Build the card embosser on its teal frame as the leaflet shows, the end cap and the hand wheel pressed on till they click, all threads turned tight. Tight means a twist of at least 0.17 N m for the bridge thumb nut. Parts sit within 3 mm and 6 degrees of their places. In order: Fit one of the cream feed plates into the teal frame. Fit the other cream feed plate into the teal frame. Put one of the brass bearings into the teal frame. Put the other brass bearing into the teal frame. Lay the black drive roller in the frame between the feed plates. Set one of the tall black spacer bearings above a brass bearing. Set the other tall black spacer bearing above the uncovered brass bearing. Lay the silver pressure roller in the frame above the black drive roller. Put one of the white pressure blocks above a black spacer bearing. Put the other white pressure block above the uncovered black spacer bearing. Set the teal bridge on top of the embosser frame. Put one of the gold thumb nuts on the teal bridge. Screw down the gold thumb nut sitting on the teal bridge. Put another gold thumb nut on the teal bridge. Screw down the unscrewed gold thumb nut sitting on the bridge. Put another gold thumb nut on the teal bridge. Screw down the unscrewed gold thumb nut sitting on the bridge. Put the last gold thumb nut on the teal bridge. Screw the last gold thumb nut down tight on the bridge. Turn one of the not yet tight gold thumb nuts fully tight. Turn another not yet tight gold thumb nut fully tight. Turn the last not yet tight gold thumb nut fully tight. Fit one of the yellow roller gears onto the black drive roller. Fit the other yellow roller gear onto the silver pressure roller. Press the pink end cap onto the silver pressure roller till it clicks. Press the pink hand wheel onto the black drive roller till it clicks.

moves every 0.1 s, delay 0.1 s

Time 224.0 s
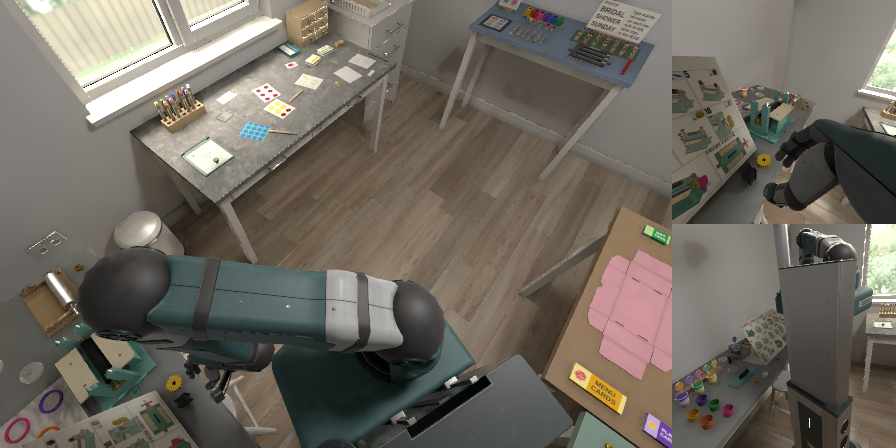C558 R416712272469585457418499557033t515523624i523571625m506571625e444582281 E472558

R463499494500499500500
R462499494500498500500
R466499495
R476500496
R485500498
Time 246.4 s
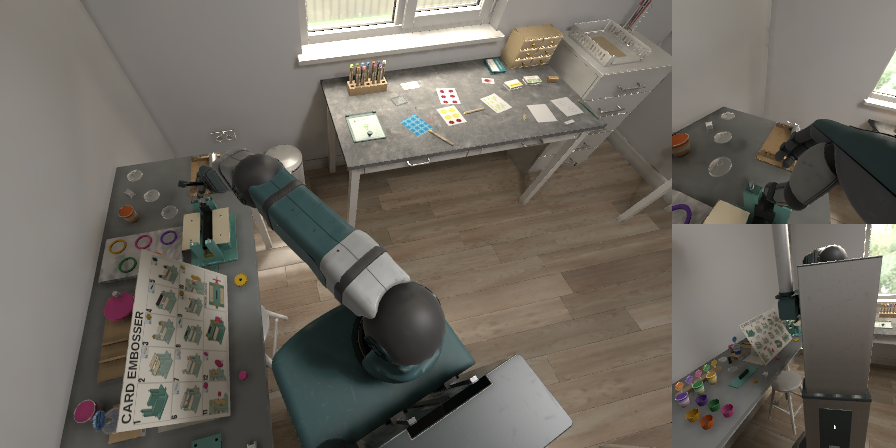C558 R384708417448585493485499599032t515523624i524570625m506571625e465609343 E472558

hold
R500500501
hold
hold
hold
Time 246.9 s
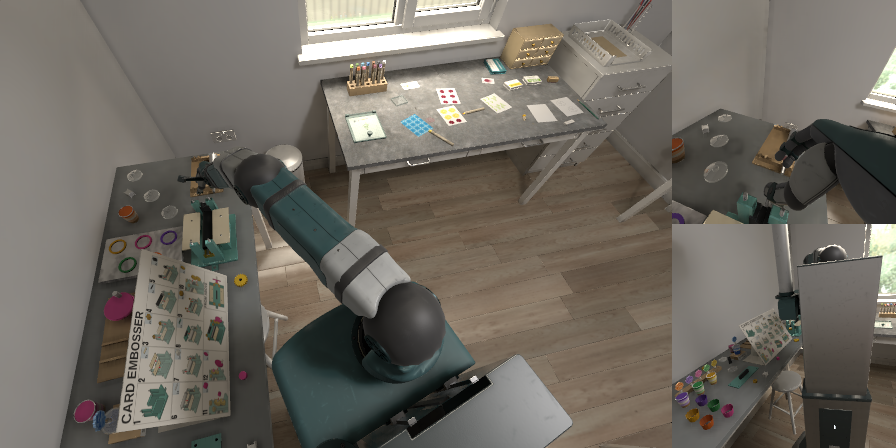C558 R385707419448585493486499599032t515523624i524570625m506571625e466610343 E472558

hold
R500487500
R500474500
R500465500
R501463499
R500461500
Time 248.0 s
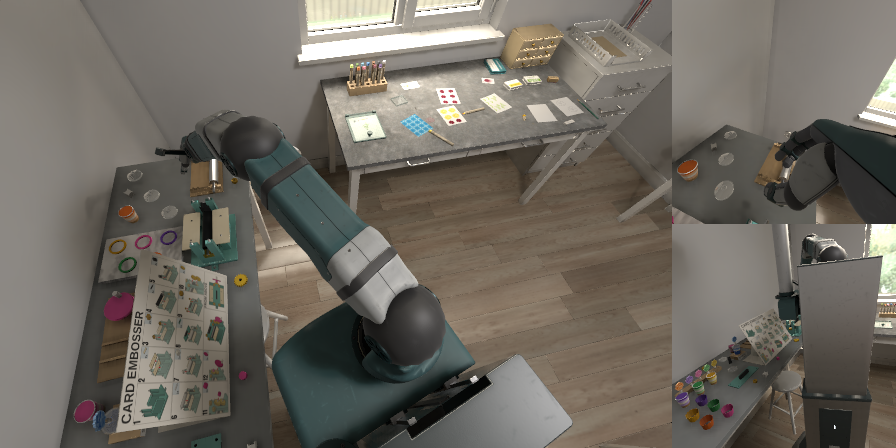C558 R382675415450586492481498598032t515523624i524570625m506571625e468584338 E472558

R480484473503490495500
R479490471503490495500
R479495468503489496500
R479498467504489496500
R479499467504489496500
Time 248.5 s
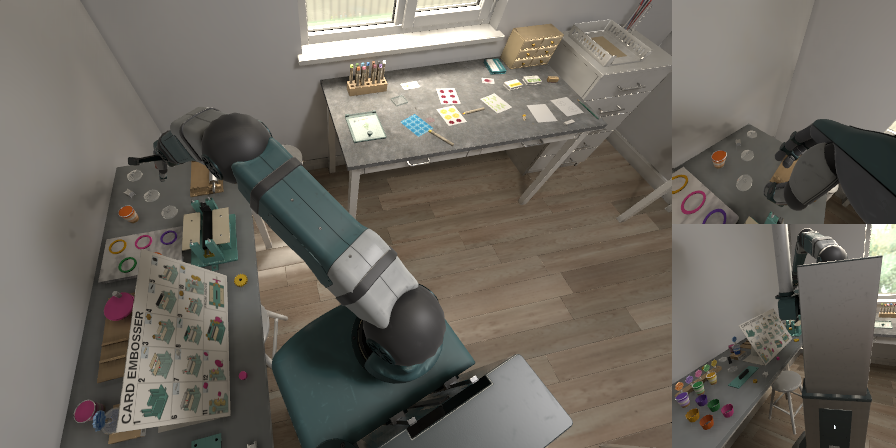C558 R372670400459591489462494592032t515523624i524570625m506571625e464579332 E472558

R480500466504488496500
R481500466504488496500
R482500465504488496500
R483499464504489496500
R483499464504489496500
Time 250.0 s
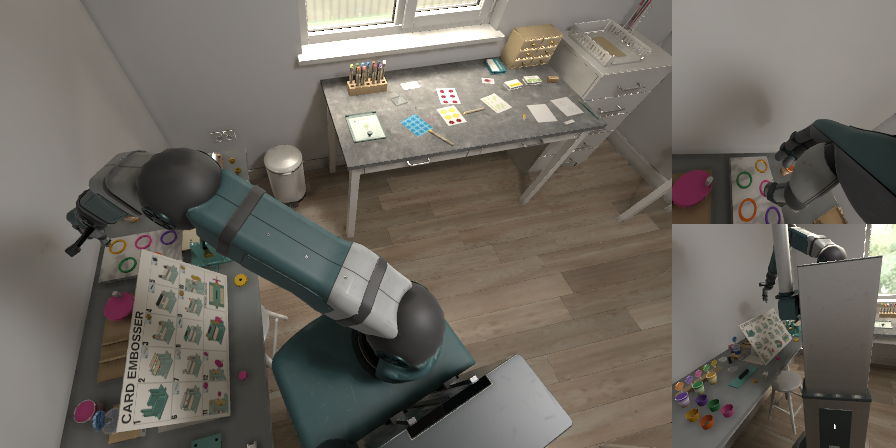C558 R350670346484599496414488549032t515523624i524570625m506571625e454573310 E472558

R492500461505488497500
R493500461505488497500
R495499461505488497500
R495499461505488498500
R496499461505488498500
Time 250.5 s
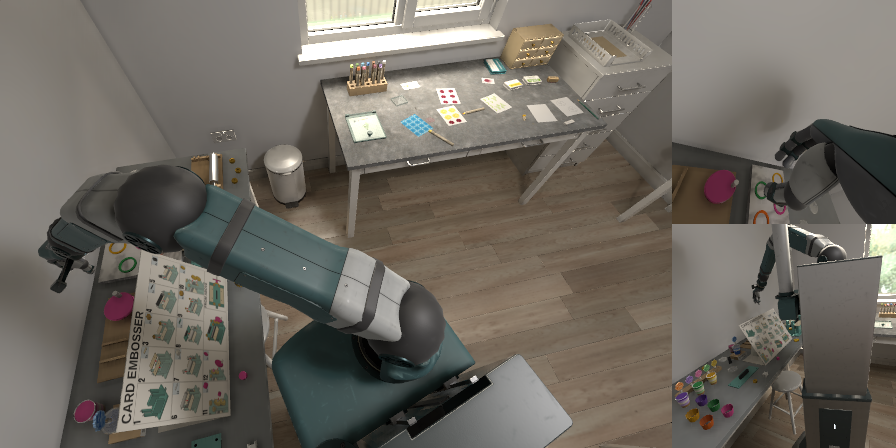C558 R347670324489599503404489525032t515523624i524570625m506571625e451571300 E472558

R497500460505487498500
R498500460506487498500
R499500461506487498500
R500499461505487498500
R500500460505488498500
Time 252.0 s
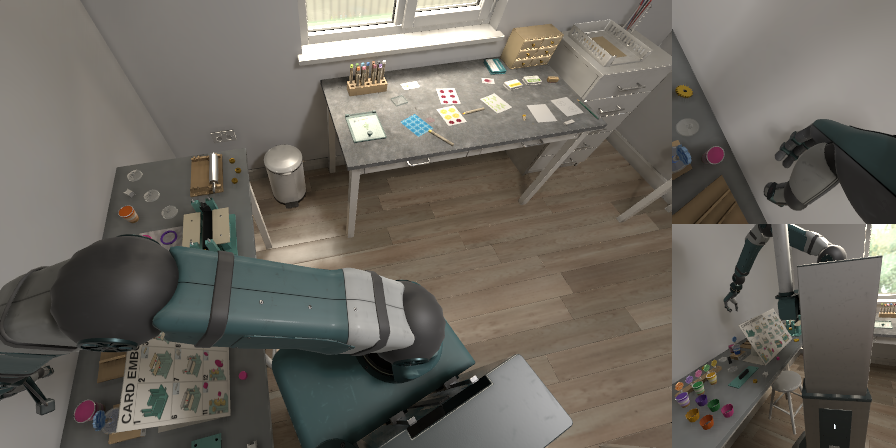C558 R350670267486595527411499455032t515523624i524570625m506571625e452566275 E472558

R511499462506487500500
R512500462506487500500
R513500462506486500500
R514501463506486500500
R515502464506487500500
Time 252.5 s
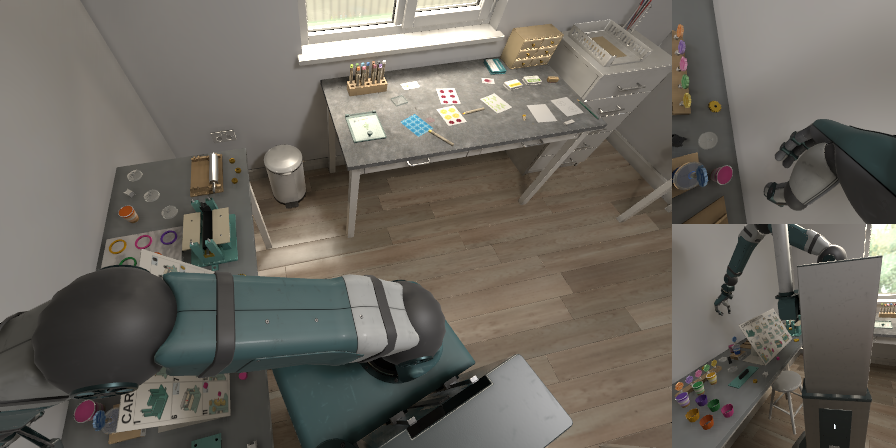C558 R356670247478592533425505435032t515523624i524570625m506571625e455564267 E472558

R515504464505487501500
R515511467505488501500
R514519471505489500500
R511527478504491500500
R508532484502494501500
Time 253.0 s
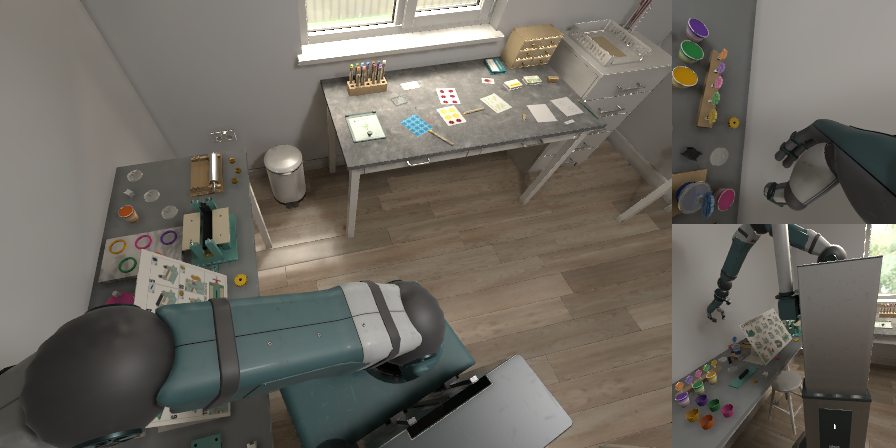C558 R363676231469588535441511420032t515523624i524570625m506571625e456565259 E472558

R505535491501497501500
R502537496
R501538499
R500537499500500500500
R501537499
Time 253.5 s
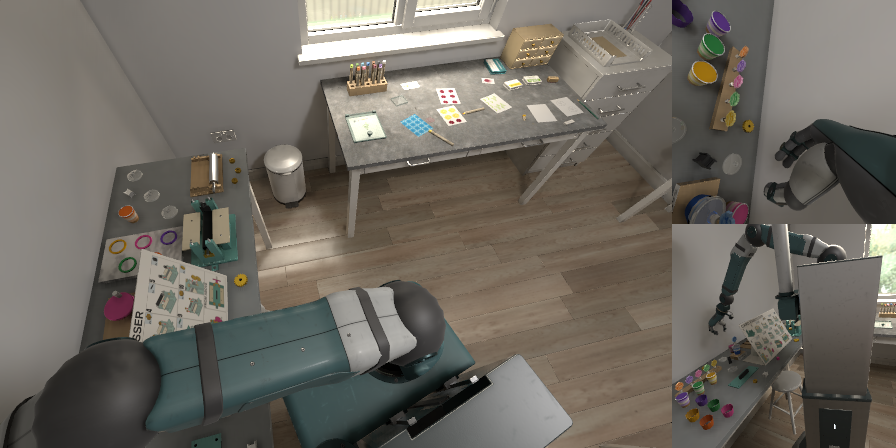C558 R364697228468588535444512418032t515523624i524570625m506571625e450579254 E472558

R501536500
R501532500
R500525500
R500513500
R501504500
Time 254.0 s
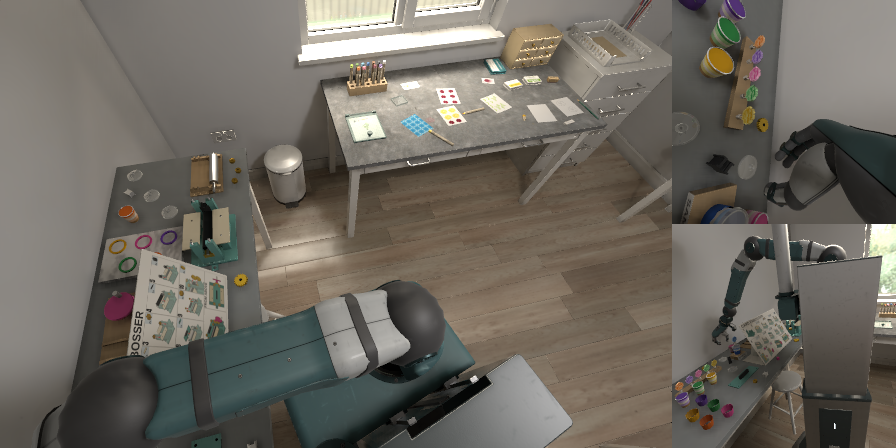C558 R365711228468588535444513418032t515523624i524570625m506571625e446590253 E472558

hold
hold
hold
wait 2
R500497501497504499500
R500495503494508498500
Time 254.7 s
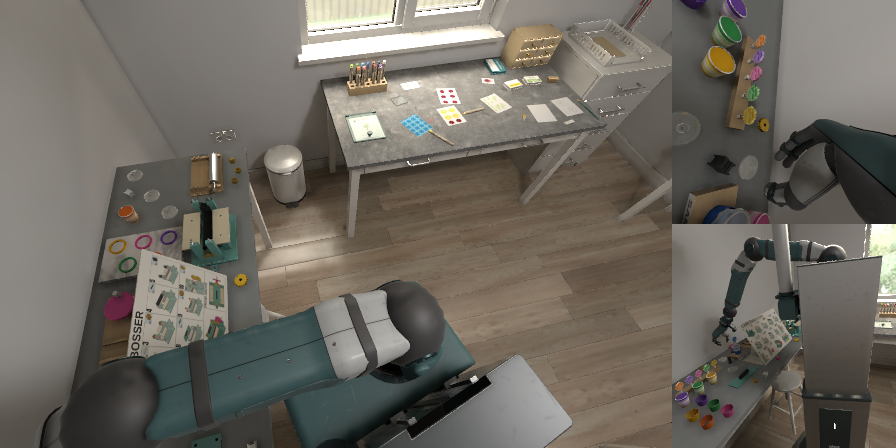C558 R365712228467588535444512418032t515523624i524570625m506571625e446591253 E472558

R501492505490513497500
R502490506487517497500
R501488507486520496500
R501488507485521496500
R501488507485521496500
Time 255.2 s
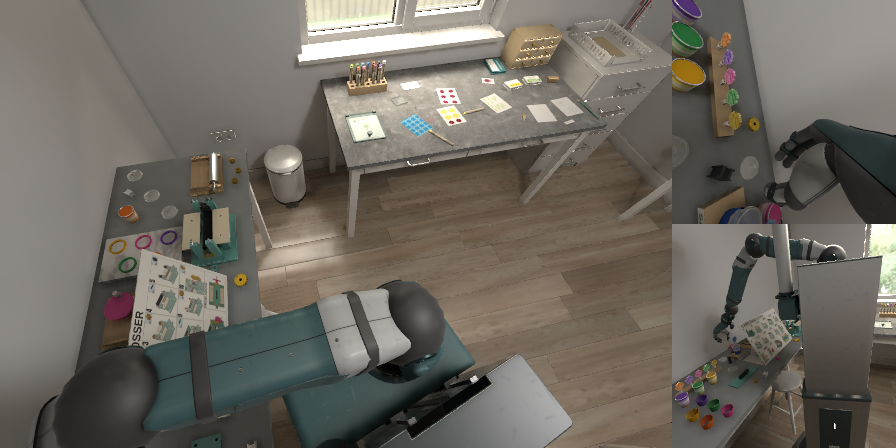C558 R366708230480595525425502434032t515523624i524570625m506571625e446586255 E472558

R502488508485521496500
R502488508485520496500
R503489508485520496500
R502489508485520497500
R502489508485520497500
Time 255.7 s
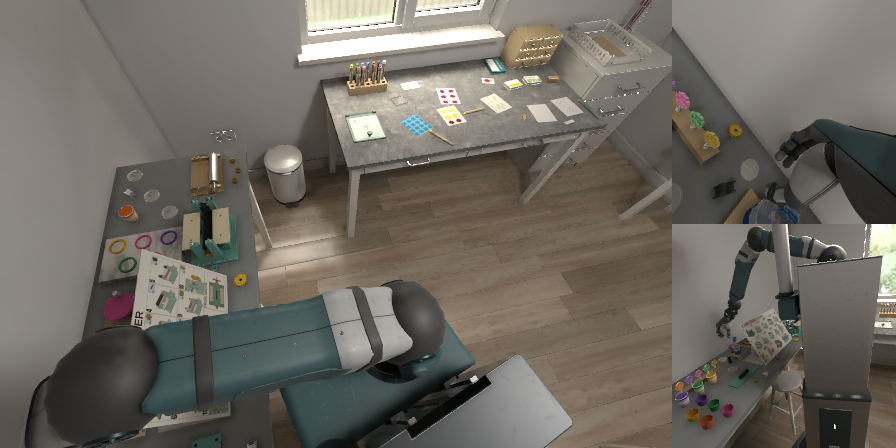C558 R367702232493600502406494467032t515523624i524570625m506571625e448580259 E472558

R503489508484520496500
R503489508484520496500
R503490508486518497500
R502492507488516498500
R501494505491511498500
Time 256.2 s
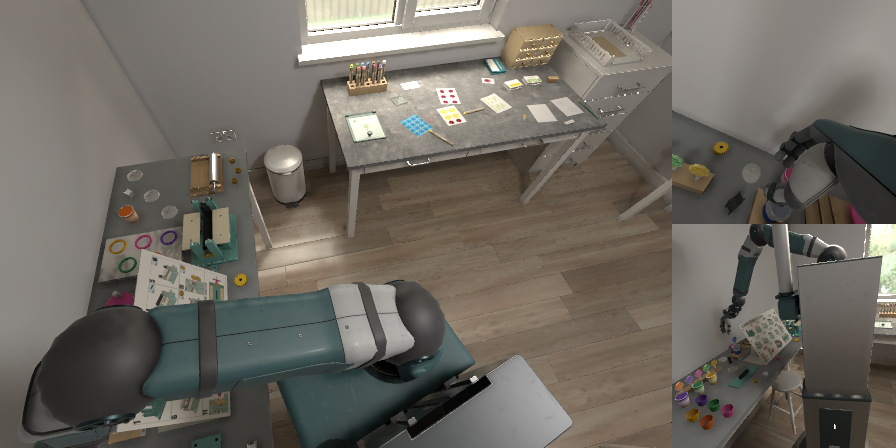C558 R368696235495597477400496504032t515523624i524570625m506571625e449575262 E472558

R501496503495507499500
R501498501
R501500500499501500500
hold
hold
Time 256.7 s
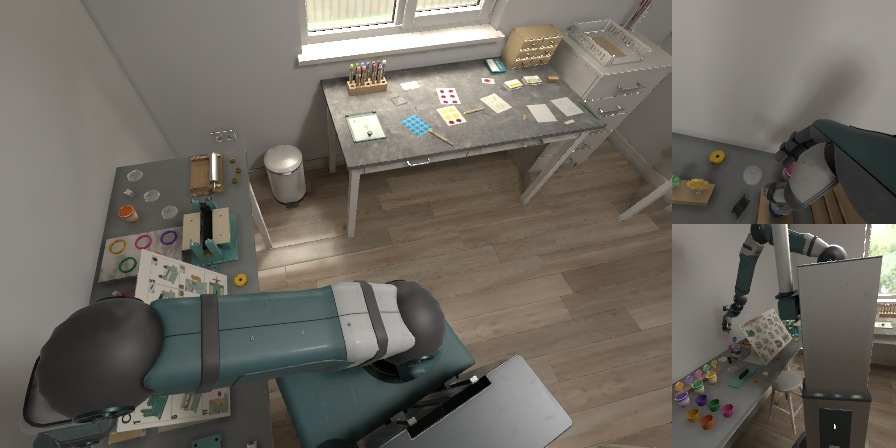C558 R369694236493595468401498517032t515523624i524570625m506571625e450573263 E472558

B499500500
B492500496
B480500489
B465501481
B452501474
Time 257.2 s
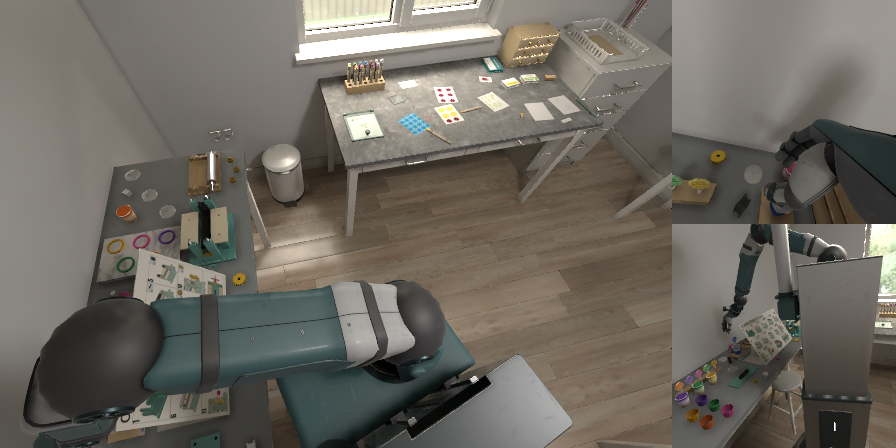C558 R369694236493594468401499517032t515523624i524570625m506571625e452573261 E472558

R501499499 B444501471
B439502469
B439502467
B443502470
B450501475
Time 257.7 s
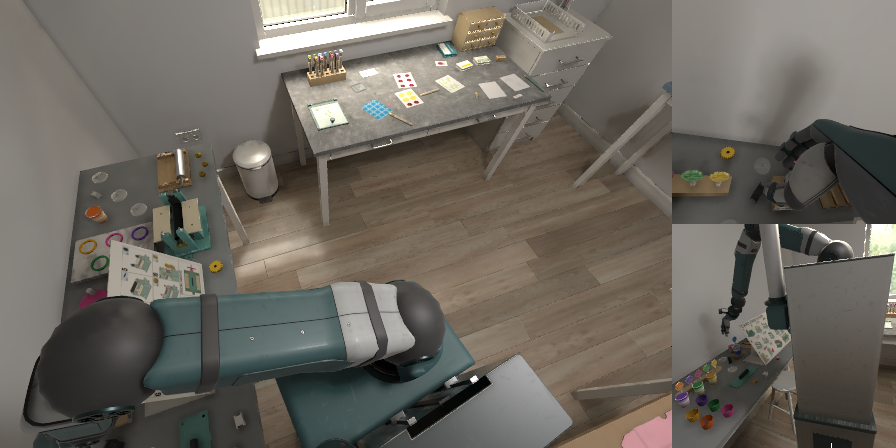C558 R369694237493595468401498517032t515523624i524570625m506571625e450573263 E472558

B461501480
B474501487
R499500502 B489500494
hold
R500500501
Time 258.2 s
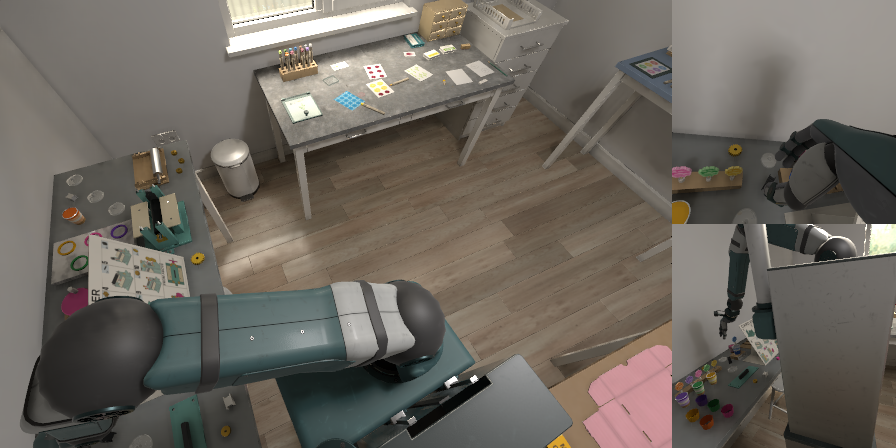C558 R368694237493595469401498517032t515523624i524570625m506571625e449573264 E472558

hold
hold
hold
hold
hold
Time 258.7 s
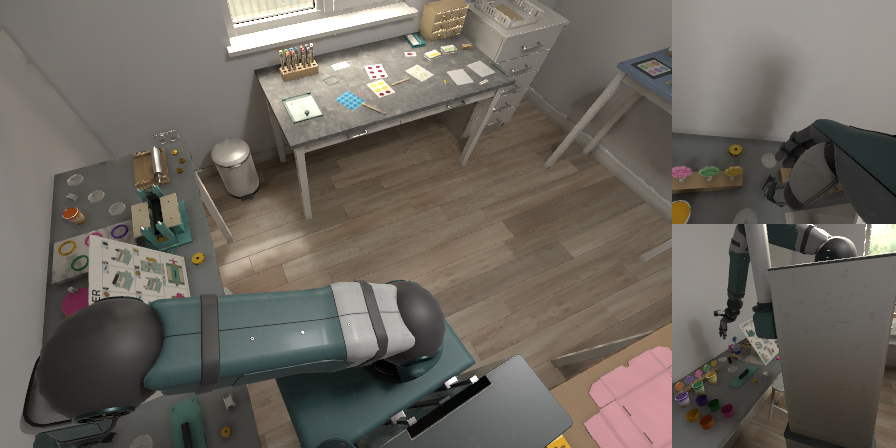C558 R369694236493595468401498517032t515523624i524570625m506571625e450573263 E472558

R500510500
R500522500
R499533502
R499538503
R500531502
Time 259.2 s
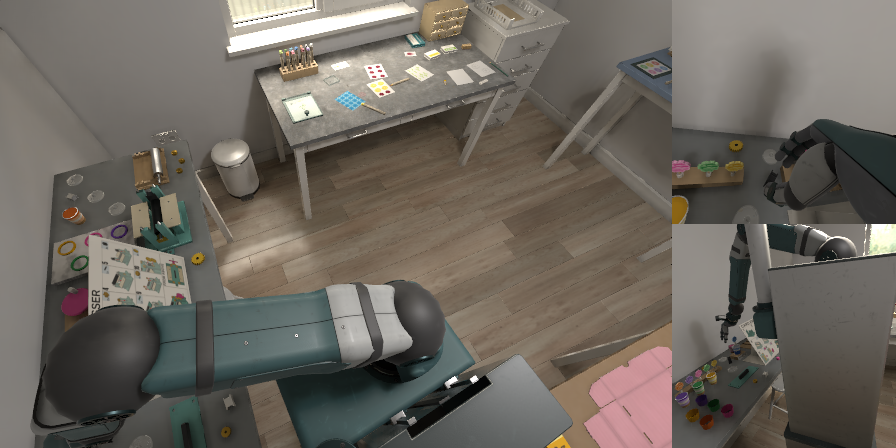C558 R369704237493595469401498517032t515523624i524570625m506571625e446583262 E472558

R501519501500500500500
R500508501
hold
hold
hold
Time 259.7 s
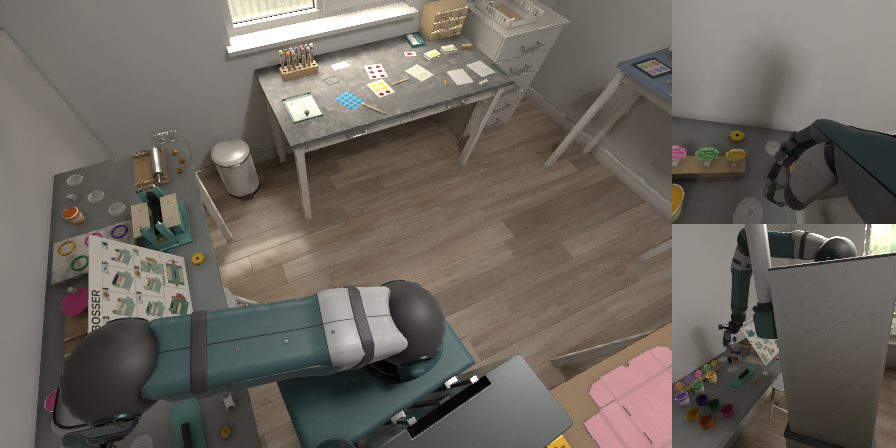C558 R368712237493595469401498517032t515523624i524570625m506571625e444587262 E472558

hold
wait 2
R497500500504496501500t500495500i500505500m500505500
R494500500508491502500
R490501500512486502500
R487501500516482502500
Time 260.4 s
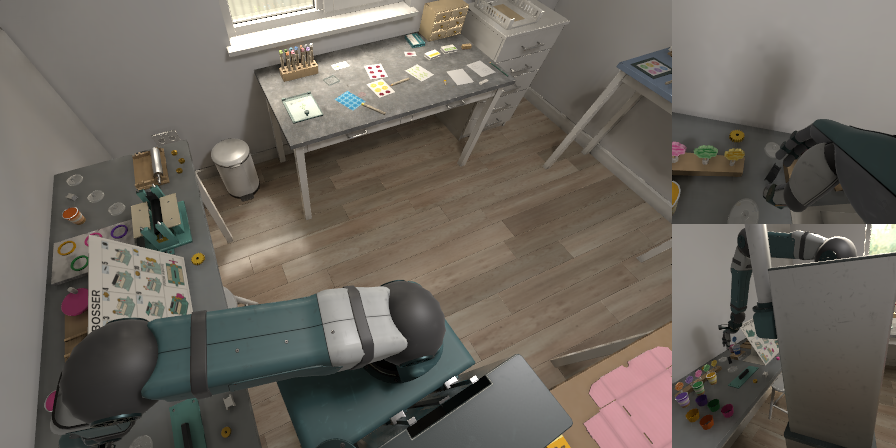C558 R367712237494596473401496510039t515520624i524574625m506574625e444588262 E472558

R486502500517480503500
R486502500517479504500
R487501500517479504500
R487502500517479503500
R487502500517480503500
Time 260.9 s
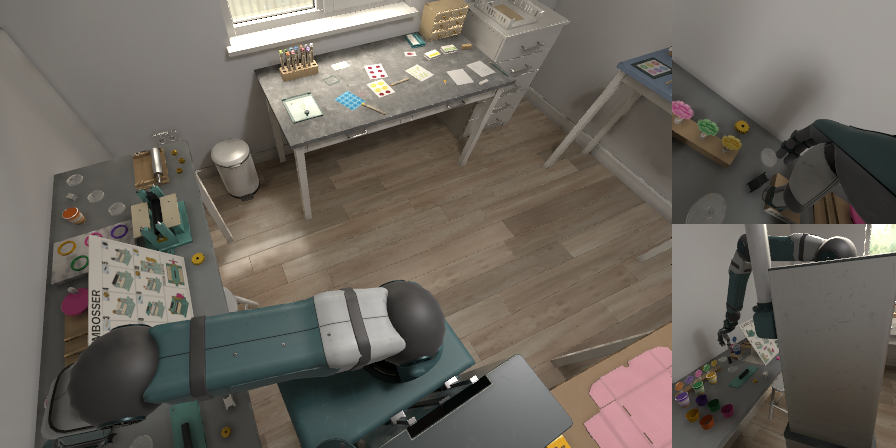C558 R360713238493600502404493473041t515519624i524575625m506575625e443592262 E472558

R487502501517479503500
R487503501517479503500
R487506501516480504500
R488514501515481504500
R489523502515482503500
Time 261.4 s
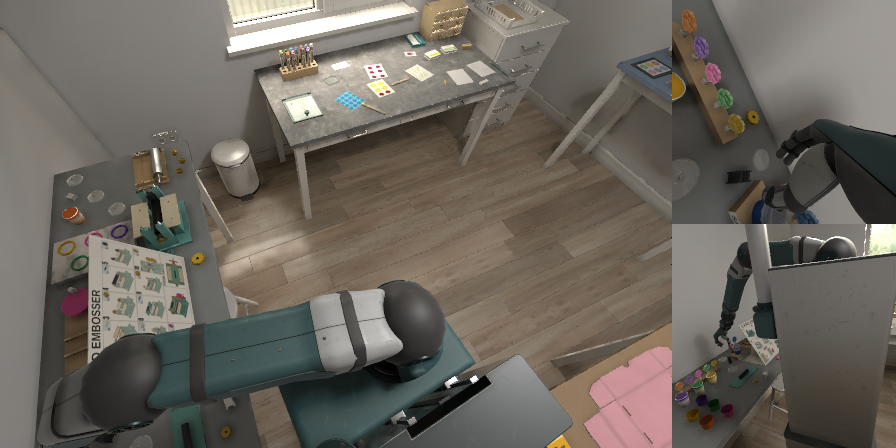C558 R352715240482594527421503439041t515519624i524575625m506575625e442599261 E472558

R492530502511486502500
R495533501507491502500
R498532500503496501500
R500527500501498501500
R501516500
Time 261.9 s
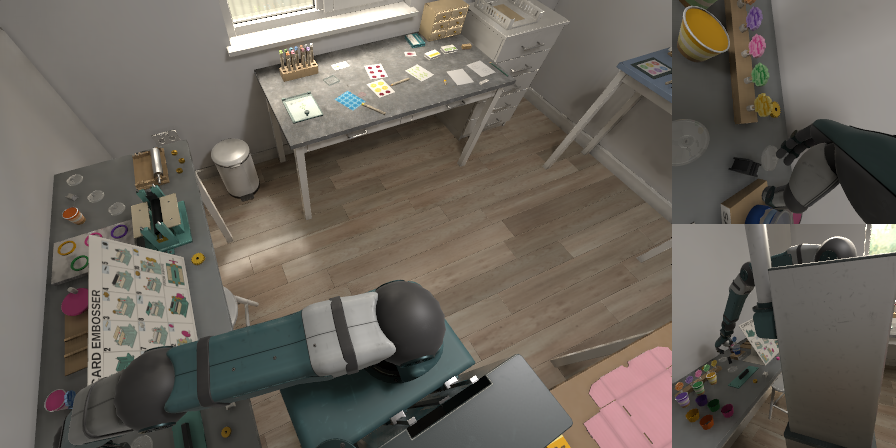C558 R348729241472588538436512424041t515519624i524575625m506575625e441617260 E472558

R501505500500500500500
R500500500
hold
hold
hold
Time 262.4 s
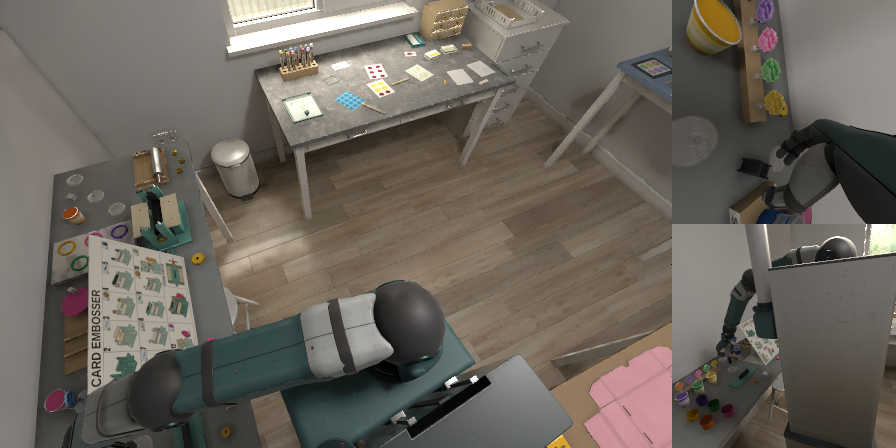C558 R348734241471588538436513424041t515519624i524575625m506575625e441622260 E472558

hold
Ri498509500m498508501
hold
Ri497509500m498508501
Ri499509499m499507500
Ri499507500m500507500
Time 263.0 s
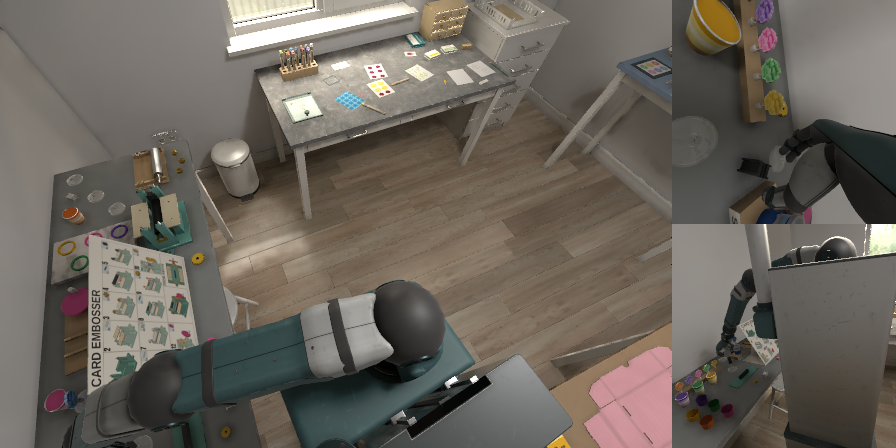C558 R348734241471588538436513424052t515518624i521587625m504585626e441622260 E472558

Ri500505500m500506499
Ri500503500m500506499
Ri500503500m500505499
hold
Ri500502500
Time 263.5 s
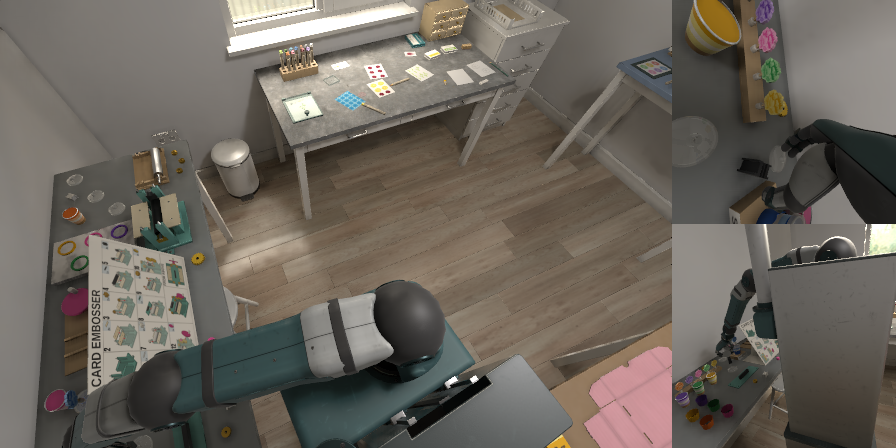C558 R348734241471588538436513424061t515518624i521594625m504594625e441622260 E472558

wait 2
R500500500497504500500
R501501500493510499500
R501503501488515498500
R502503501485519497500
R502504502483522497500
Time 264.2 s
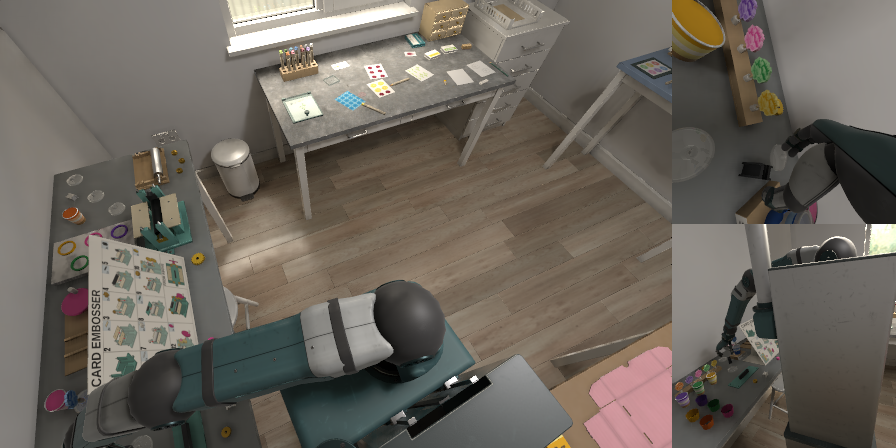C558 R349734241477592533427506432061t515518624i521594625m504595625e441622261 E472558

R502504502483522497500
R503504502483522497500
R503504502482522497500
R503505503482522498500
R503505503483522498500
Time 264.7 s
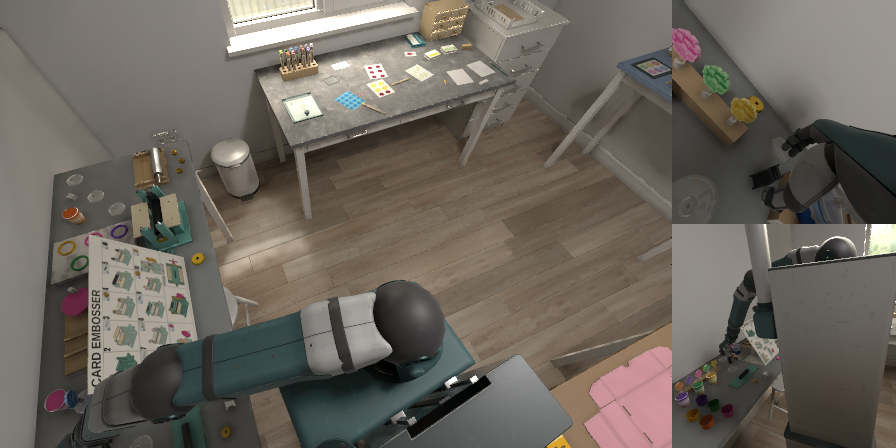C558 R351737241492600506405494470061t515518624i521594625m504595625e441623263 E472558

R503505503482522497500
R504505502482522497500
R504505502483521498500
R504506502484519498500
R503510502488514498500
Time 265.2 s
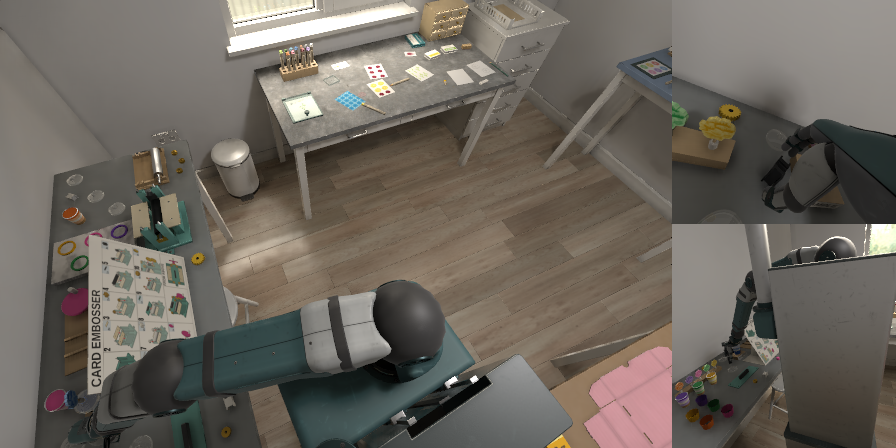C558 R352739241493597479400495507061t515518624i521594625m504595625e441623264 E472558

R501512502493508499500
R501508501497504500500
R501503501
hold
hold
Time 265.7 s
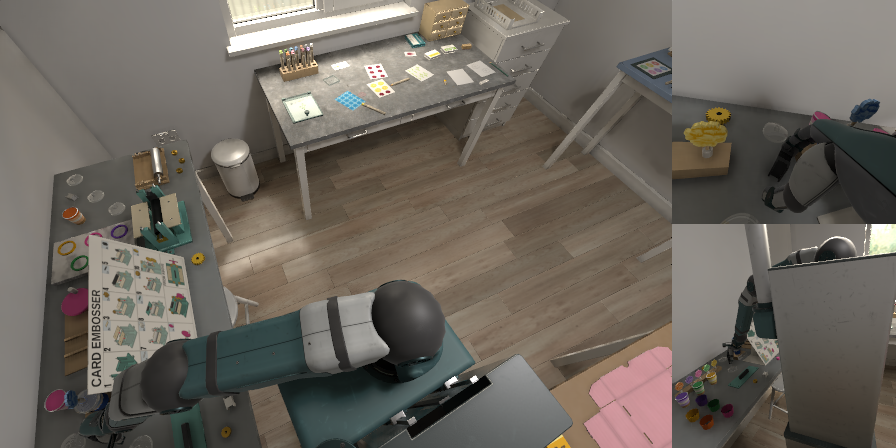C558 R353743241491594468403498522061t515518624i521594625m504595625e441627265 E472558

R500500500t500502500i503494500m502494500
Ri503488500m502488500
Ri502488500m502488500
Ri500488500m501488500
Rt500501500i500488500m500488500
Ri500489500m500489500
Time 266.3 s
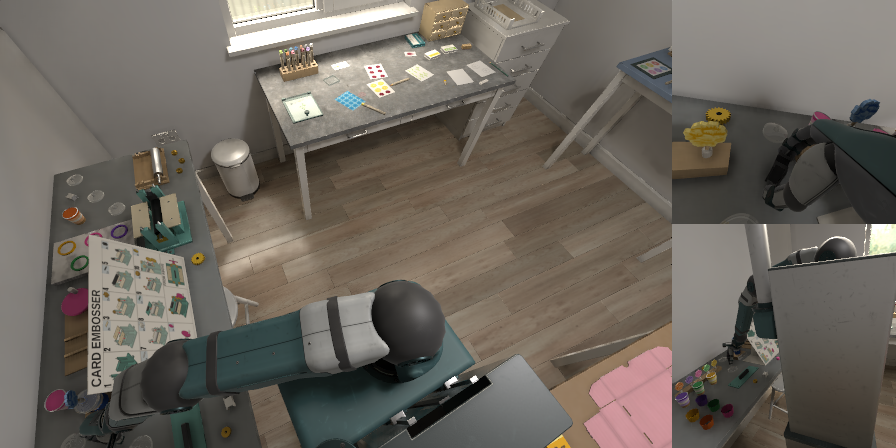C558 R353744241491594468402498522046t515520624i524581625m507581625e441627265 E472558

Ri500499500m500500499
Rt500508499i500499499m500499499
Rt500503500i500498500m500497500
Rt499500500i500498500m500499500
Rt500505500i500495500m500496500
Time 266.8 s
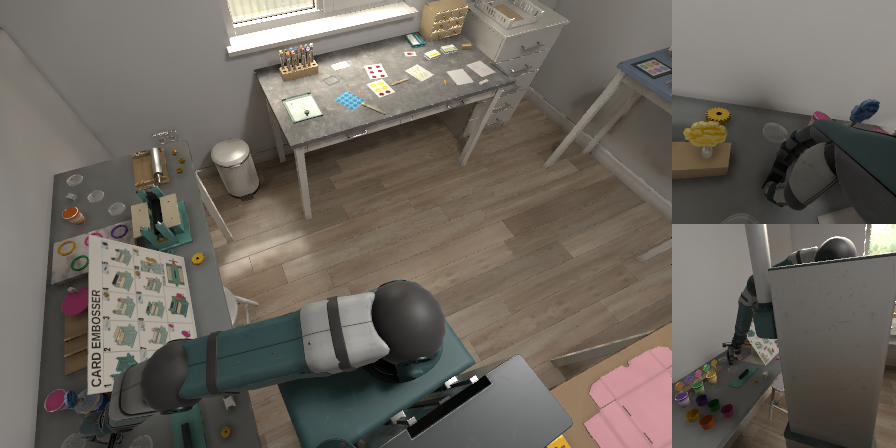C558 R353744241491594468402498522032t515525624i524571625m506572625e441627265 E472558

Rt500501500i500499500m500499500
Rt501507499i500497500m500496500
Rt500497501i500501501m500500501
hold
Ri500501500
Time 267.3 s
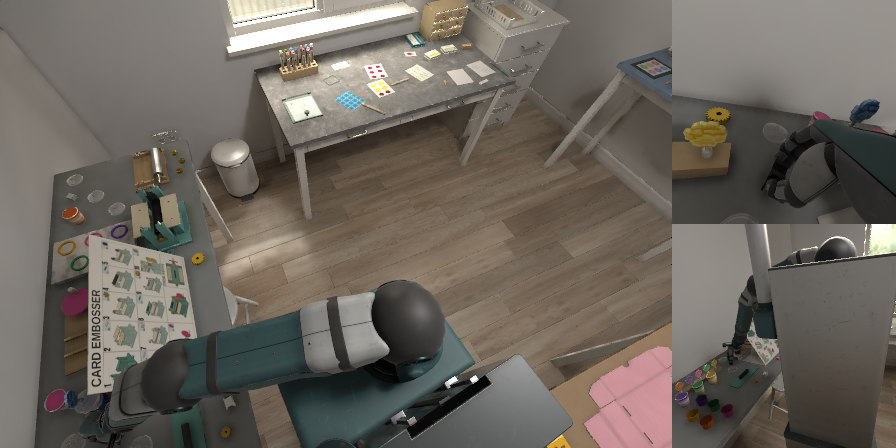C558 R353744241491594468402498522026t516527624i524569625m506569625e441627265 E472558

Rt500498500
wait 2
R500500499502497499500
R500499499505494499500
R499499499506493499500
R499499499507492499500
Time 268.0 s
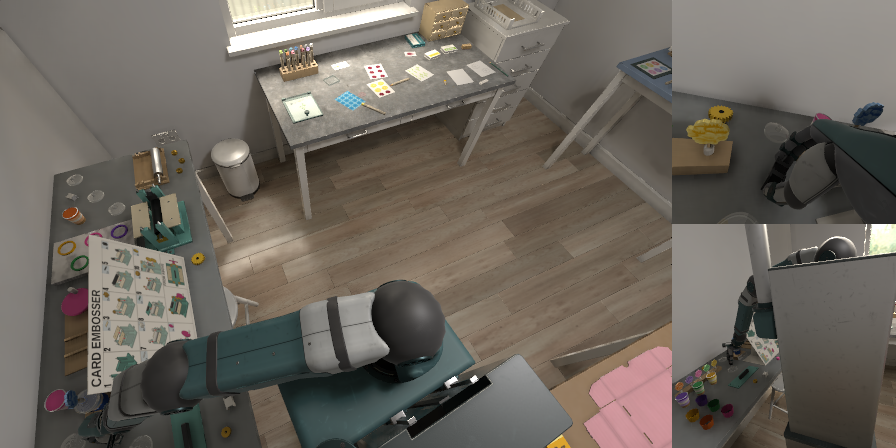C558 R353743241493595471402498518031t515523624i524570625m507570626e441627265 E472558

R500499498510488499500
R500500498513483500500
R500500497516479501500
R500500497517477502500
R501499496517476503500
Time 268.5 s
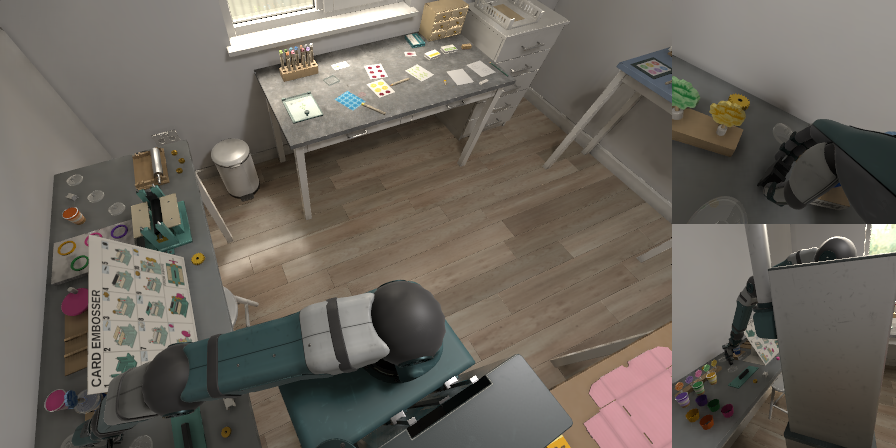C558 R353743241499600490400498492031t515523624i524570625m507570626e442628264 E472558

R502500497517476504500
R502500497517477506500
R503501497516477508500
R503500497516477510500
R503501498516478512500
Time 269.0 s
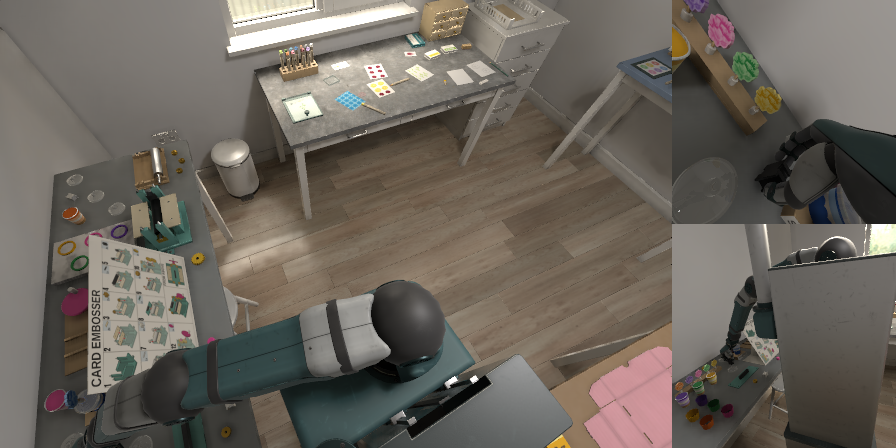C558 R353744240487597519413498450031t515523624i524570625m507570626e442628261 E472558

R503501498516479514500
R504502499516480515500
R504502500516482517500
R504502500514484518500
R503502500511489515500
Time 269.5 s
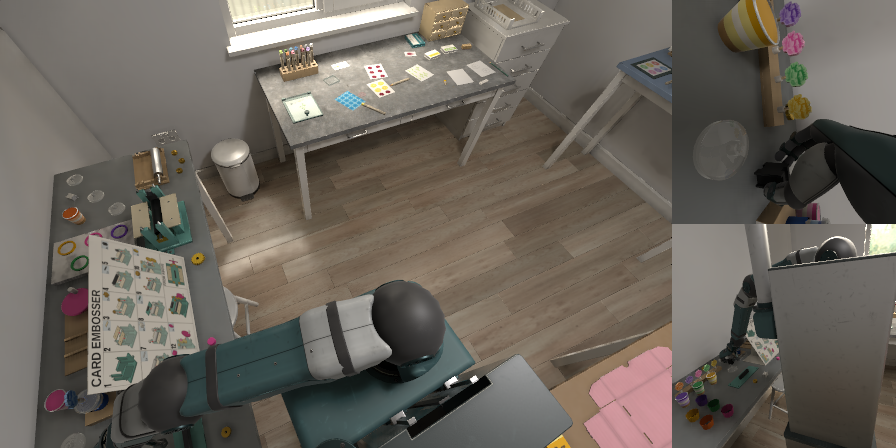C558 R353744240453581535439498421031t515523624i524570625m507570626e442627259 E472558

R503502500507493511500
R502502500504496507500
R501501500503497505500
R500500500503497505500
R501501500503498505500
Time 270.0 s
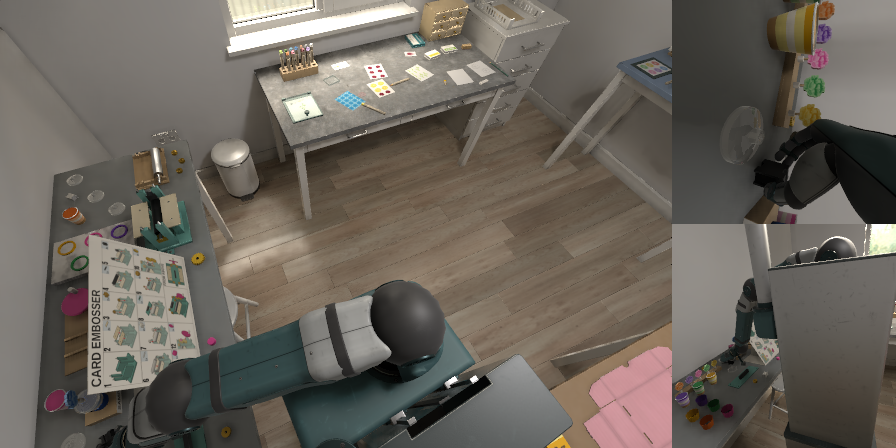C558 R354744240434565537450498413031t515523624i524570625m507570626e443631259 E472558

R501501500502498505500
R501501500502498505500
R501500501503498505500
R501500501503498505500
R501501500503498505500
